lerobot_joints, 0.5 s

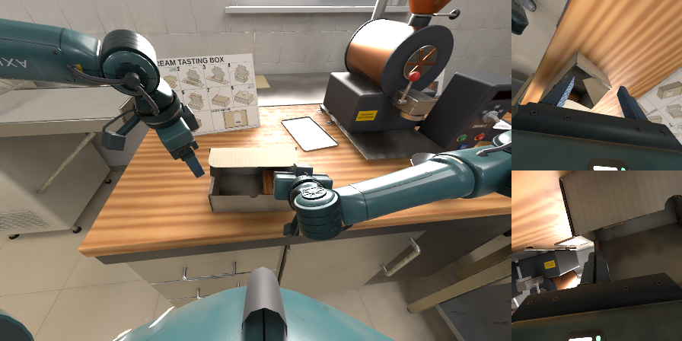R joints 89 31 -106 132 -165 94 108, 466 -80 110, 90 2 -44, -1 100 3, 2. L joints 131 43 -120 118 -77 68 13, 438 159 175, 27 -6 -96, 79 58 19, 80. Torso joints 390. Base. Head 2 42. Camera 112 3 439, 74 2 -68, 3 -100 0
{"right_j1.pos": 88.6, "right_j2.pos": 31.5, "right_j3.pos": -106.5, "right_j4.pos": 132.5, "right_j5.pos": -164.5, "right_j6.pos": 94.4, "right_j7.pos": 107.7, "right_grip.pos": 2, "left_j1.pos": 131.4, "left_j2.pos": 43.2, "left_j3.pos": -120.3, "left_j4.pos": 117.8, "left_j5.pos": -77.2, "left_j6.pos": 67.8, "left_j7.pos": 12.8, "left_grip.pos": 73, "t1.pos": 390.4, "forward.pos": 0.0, "left.pos": 0.0, "turn_left.pos": 0.0, "pan.pos": 1.8, "tilt.pos": 42.5}

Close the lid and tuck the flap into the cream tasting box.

{"right_j1.pos": 88.7, "right_j2.pos": 31.3, "right_j3.pos": -106.4, "right_j4.pos": 132.1, "right_j5.pos": -163.8, "right_j6.pos": 94.6, "right_j7.pos": 107.4, "right_grip.pos": 0, "left_j1.pos": 125.3, "left_j2.pos": 38.0, "left_j3.pos": -113.9, "left_j4.pos": 103.2, "left_j5.pos": -62.3, "left_j6.pos": 76.9, "left_j7.pos": -13.7, "left_grip.pos": 76, "t1.pos": 390.3, "forward.pos": 0.0, "left.pos": -0.2, "turn_left.pos": 0.0, "pan.pos": 1.8, "tilt.pos": 42.5}
